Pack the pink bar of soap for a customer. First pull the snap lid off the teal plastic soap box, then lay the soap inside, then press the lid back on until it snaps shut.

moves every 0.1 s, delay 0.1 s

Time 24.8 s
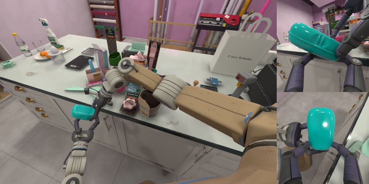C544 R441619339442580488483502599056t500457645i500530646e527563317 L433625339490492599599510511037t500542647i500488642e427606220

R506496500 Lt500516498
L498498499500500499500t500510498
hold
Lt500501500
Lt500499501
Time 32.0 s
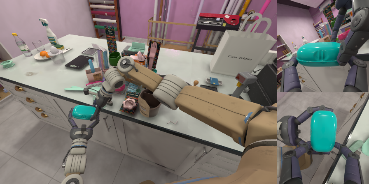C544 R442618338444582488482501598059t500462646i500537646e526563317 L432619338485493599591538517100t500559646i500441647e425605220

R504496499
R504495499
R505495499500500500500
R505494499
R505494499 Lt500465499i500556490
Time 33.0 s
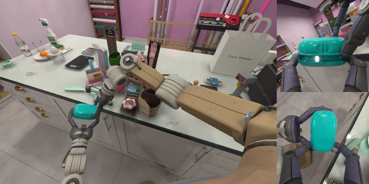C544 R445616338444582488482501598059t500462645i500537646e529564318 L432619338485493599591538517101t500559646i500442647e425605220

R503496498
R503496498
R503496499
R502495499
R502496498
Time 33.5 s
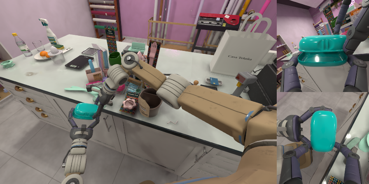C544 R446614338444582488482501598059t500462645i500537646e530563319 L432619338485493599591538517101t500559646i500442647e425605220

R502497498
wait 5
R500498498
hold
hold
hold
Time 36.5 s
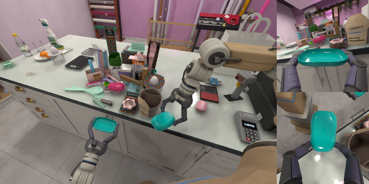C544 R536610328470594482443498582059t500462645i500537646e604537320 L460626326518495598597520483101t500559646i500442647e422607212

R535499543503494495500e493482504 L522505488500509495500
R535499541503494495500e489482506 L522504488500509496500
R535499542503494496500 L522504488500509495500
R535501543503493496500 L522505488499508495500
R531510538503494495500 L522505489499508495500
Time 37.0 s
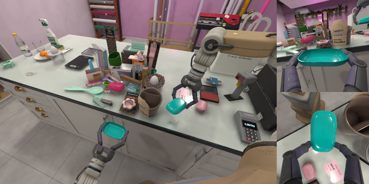C544 R557610353479596482433499575059t500462645i500537646e599528322 L474629320534493594594510466101t500559646i500442647e423607211

R527521532503495495500 L523505488500509495500
R516533519 L522505488500509495500
R505540506502498498500 L521504489500508496500
R499540499 L520504490499508496500
R498532498 L518503491499507496500
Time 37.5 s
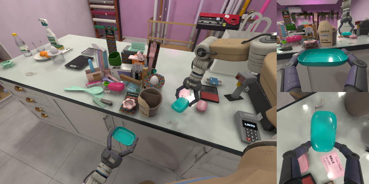C544 R564626363484597483429501571059t500462645i500537646e591534326 L485632315546491588589503454101t500559646i500442647e425608211

R498524498 L515503492500506497500
R499518498t500531491i500455483 L513502492500505498500
R499508498t500511498i500483497
Rt500499500i500501500 L502499497500501499500
R499501498t500497500i500503500 L500499499
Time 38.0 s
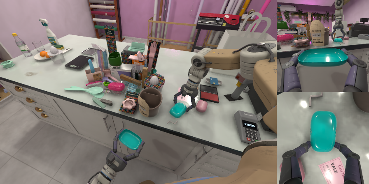C544 R564635363484597484429500571060t500460645i500537646e589540327 L491634312553489584585499447101t500559646i500442647e428608213

Rt500496500i500505500
Rt500492500i500511501
Rt500491500i500513501
Ri500514501
Rt500499501i500513501
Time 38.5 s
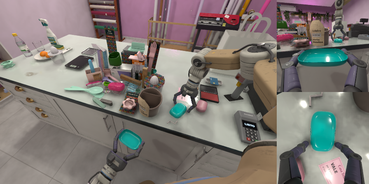C544 R564635363484598485429499571077t500450646i500544646e589540328 L491634312553489584585498447101t500559646i500442647e428608213

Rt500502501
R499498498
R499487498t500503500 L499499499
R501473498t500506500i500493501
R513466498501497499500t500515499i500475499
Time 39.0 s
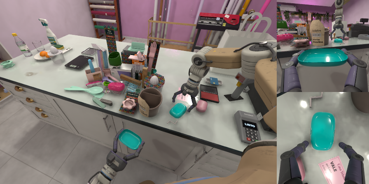C544 R564632363484597484429500571085t500452646i500554647e590539327 L491634312553489584585498447101t500559646i500442647e428608212

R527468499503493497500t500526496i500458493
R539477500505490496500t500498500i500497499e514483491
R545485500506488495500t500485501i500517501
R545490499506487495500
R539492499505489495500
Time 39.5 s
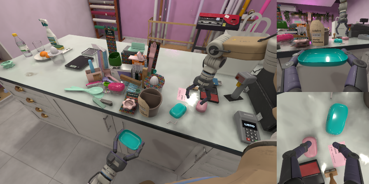C544 R582621364491599490419499559067t500456646i500540647e599531323 L491634312553489584585498447101t500559646i500442647e428608213

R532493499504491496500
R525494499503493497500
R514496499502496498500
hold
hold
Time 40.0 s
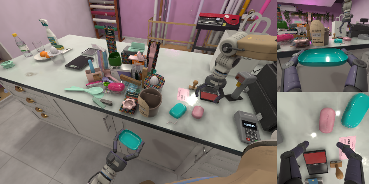C544 R595619365497600495412500548078t500452646i500547647e605530318 L491634312553489584585498447101t500559646i500442647e428608213

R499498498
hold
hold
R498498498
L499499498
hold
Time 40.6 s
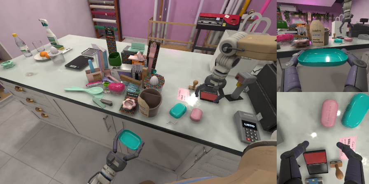C544 R595619364497600495412500548078t500452646i500547647e605530318 L491634312553489584585498447101t500559646i500442647e428608213

hold
hold
R492502490500501500500t500503500i500497500
R484505481500503500500t500508500i500490500
R480507475500504500500t500503500i500496500
R480508473500504500500t500509499i500488499
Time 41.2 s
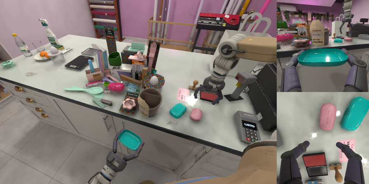C544 R592620361497600495413500550072t500455646i500544647e608531316 L491634312553489584585498447101t500559646i500442647e428608212

R479510473500504500500t500498500i500503500
R479511475500503501500
R484514481500502501500
R490518487500502501500
R495518493
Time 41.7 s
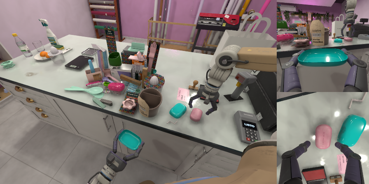C544 R582627349497600496416500555070t500456646i500543647e612534313 L491634312553489584585498447101t500559646i500442647e428608213

R498514497500500500500
R499507498
hold
R500499498
Rt500505500i500495500
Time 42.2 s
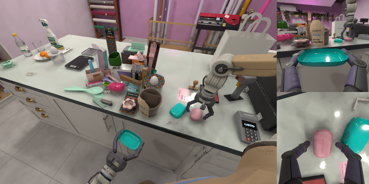C544 R581633347497600495417500556072t500456646i500544647e611536314 L491634312553489584585498447101t500559646i500442647e428608213

hold
Rt500505500i500495500
Rt500505500i500495500
Rt500505500i500495500
Rt500505500i500495500
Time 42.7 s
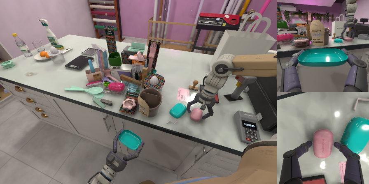C544 R581634347497600496417500556058t500463646i500538647e611536314 L491634312553489584585498447101t500559646i500442647e428608213

Rt500505500i500495500
Rt500501500i500499500
Rt500506498i500491498
Rt500511497i500482496
R500496499t500515496i500477494
R500487499t500514497
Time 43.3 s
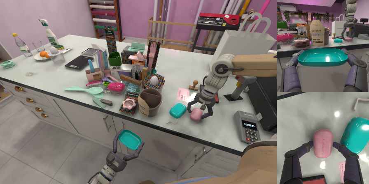C544 R581634347497600496417500556051t500467646i500534646e611536314 L491634312553489584585498447101t500559646i500442647e428608213

R499478498t500515497i500478495
R499472498
R499472499
R500481499
hold
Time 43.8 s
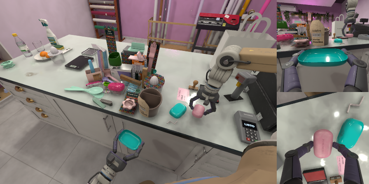C544 R581623348497600496417500556049t500467646i500533646e613533312 L491634312553489584585498447101t500559646i500442647e428608213

hold
hold
hold
R489497492500495500500
R479496485500489500500
R469496480500484500500
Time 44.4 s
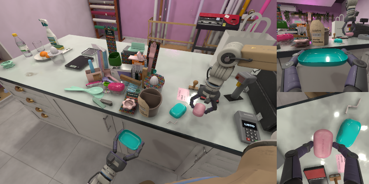C544 R580622347497600495416500554049t500467646i500533646e613533312 L491634312553489584585498447101t500559646i500442647e428608213

R464496477500482500500
R462496475500481500500
R462496474500480500500
R462495474499480501500e478492516
R463495475499480501500
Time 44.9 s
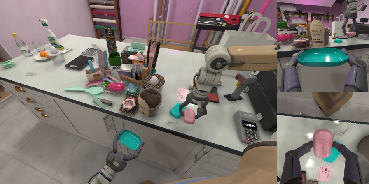C544 R562621335499600495403500524049t500467646i500533646e606532318 L491634312553489584585498447101t500559646i500442647e428608213

R462495475500480500500
R462496475500480500500
R461496475499480500500
R461496477499480501500
R460496479500480501500
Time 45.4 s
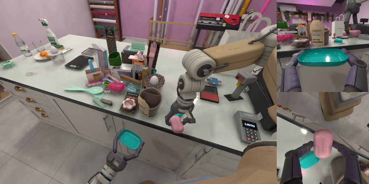C544 R542619322501600495401501487049t500467646i500533646e589528327 L491634312553489584585498447101t500559646i500442647e428608213

R459497481500480501500e452494511
R457498484500480500500e447488508
R457498488500480500500e448487503
R456499491500480500500e450493500
R456499493500480500500e453499497
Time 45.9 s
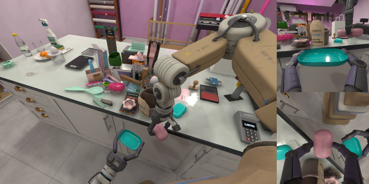C544 R521619314503600495412500452049t500467646i500533646e563524332 L491634312553489584585498447101t500559646i500442647e428608213

R456499494500481501500e456500494
R458500494500481501500
R461500495500483501500 L500498499
R466499495500485500500
R471499496500487500500
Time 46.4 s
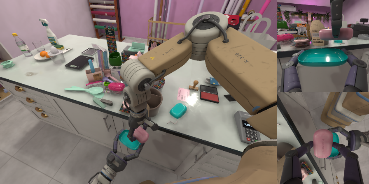C544 R497620311505600496436500423049t500467646i500533646e536524327 L491634312553489584585498447101t500559646i500442647e429608213

R478499497500490501500
R488499498
hold
hold
hold
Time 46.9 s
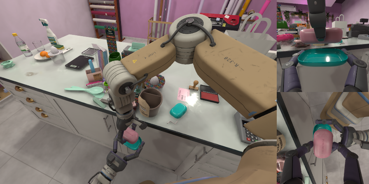C544 R489620310505600496445500416049t500467646i500533646e531524325 L491634312553489584585498447101t500559646i500442647e429608213

R501498499501500500500
hold
R501502499501499500500
R501509498503498499500
R502515498504498498500
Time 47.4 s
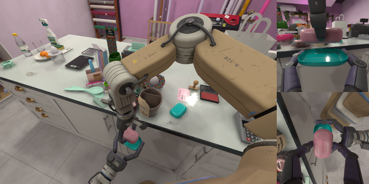C544 R489620310505600497445500416049t500467646i500533646e531525325 L491634312553489584585498447101t500559646i500442647e429608213

R502517498504499498500
R501514498
R501511498
R501507499t500508499i500489498
R501503499t500499500i500499500
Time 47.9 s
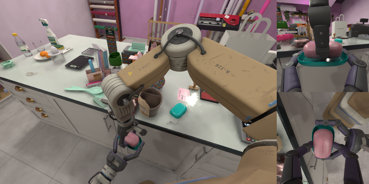C544 R490628310507600502447506415049t500467646i500533646e527530323 L491634312553489584585498447101t500559646i500442647e429608213

Rt500498500i500502500
Rt500497500i500504500
Rt500495500i500506500
Rt500495500i500506500 Lt500465499
Rt500497500i500503500
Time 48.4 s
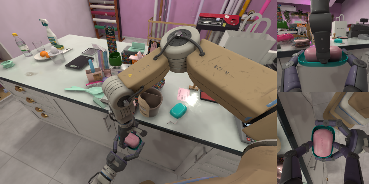C544 R490629310507600502447505415057t500463646i500537646e527531323 L491634312553489584585498447101t500559646i500442647e429608213

hold
R500492499
R500479499
R507472500500497500500e510477502
R519473502500493500500
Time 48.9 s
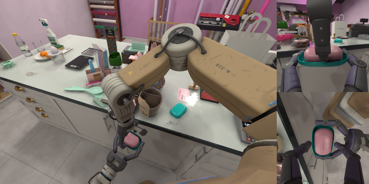C544 R490624310507600502447505415063t500460646i500540646e529525324 L491634312553489584585498447101t500559646i500442647e429608213

R530480505499488500500t500490500i500510500
R538490506499484499500
R543496507499482499500
R543498507499482499500
R543498507499482499500
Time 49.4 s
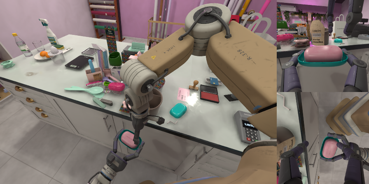C544 R505617313506600503468505406081t500451646i500548647e543520328 L491634312553489584585498447101t500559646i500442647e428608213

R544498507499481499500e542495505
R544497507499481500500e545495502
R543497507499482500500e545497499
R540498509500482499500
R537499513500482499500
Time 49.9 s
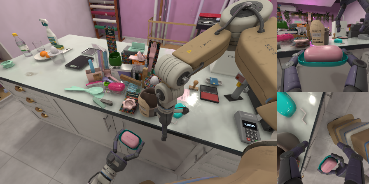C544 R530617318505600503504503400083t500450646i500549646e570518330 L491634312553489584585498447101t500559646i500442647e428608213

R532500520499482499500
R528501527499482499500
R525502534500481500500
R522502537500481500500e525511493
R521503539500481499500
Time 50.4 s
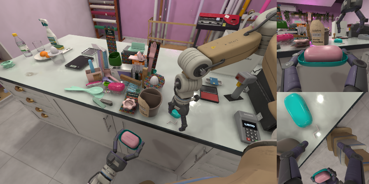C544 R544618330504600503533501406083t500450646i500549646e586520327 L491634312553489584585498447101t500559646i500442647e428608213

R519503537500482499500
R517502535500483500500
R515501531500485500500
R513501526501488500500e500507501
R510501521501490500500e501507501
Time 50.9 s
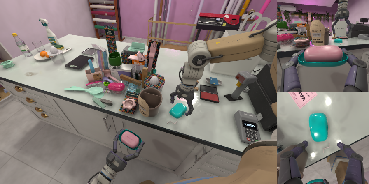C544 R554620349503600502560500420083t500450646i500549646e592524325 L491634312553489584585498447101t500559646i500442647e428608213

R507500514501493500500e500505501
hold
hold
hold
R501510499500499500500
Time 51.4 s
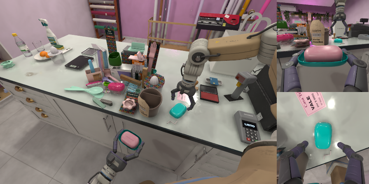C544 R557621356503600503568500427083t500450646i500549646e593526325 L491634312553489584585498447101t500559646i500442647e428608213

R502521500
R501526500e497520504
R500525499
R500521498
R500515498
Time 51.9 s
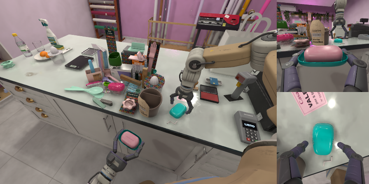C544 R558631356503600503569500427083t500450646i500549646e592533326 L491634312553489584585498447101t500559646i500442647e428608213

R500507498
R500501498
hold
Rt500506500i500494500
hold
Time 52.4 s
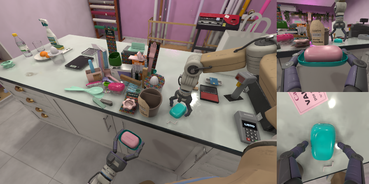C544 R558636356503600503569500427082t500450646i500549646e591535327 L491634312553489584585498447101t500559646i500442647e428608213

hold
Ri500494501
Ri500494501
hold
Rt500504500i500495500
R499499499501499500500i500495500
Rt500505500i500495500
Rt500501500i500498500
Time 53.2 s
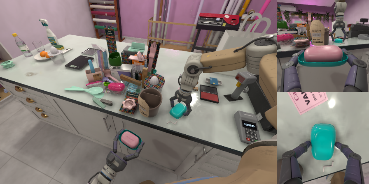C544 R558636356503600503569500428067t500458646i500542647e591535327 L491634312553489584585498447101t500559646i500442647e428608213

Rt500515498i500476496
Rt500530492i500455486
R500497499t500540486i500444475
R499488499
R498477497500501500500t500541485i500443474
R495468490500504500500
R491465481500508500500
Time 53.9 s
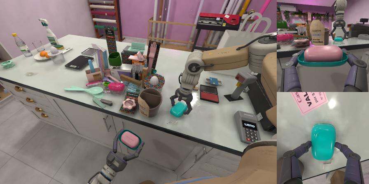C544 R558632356503600503569500428062t500462646i500540646e592533326 L491634312553489584585498447101t500559646i500442647e428608212

R485473469501513500500
R480485461501517500500
R477490456500519500500
R477491456500519500500e484493506
R477491457500519500500e478485507
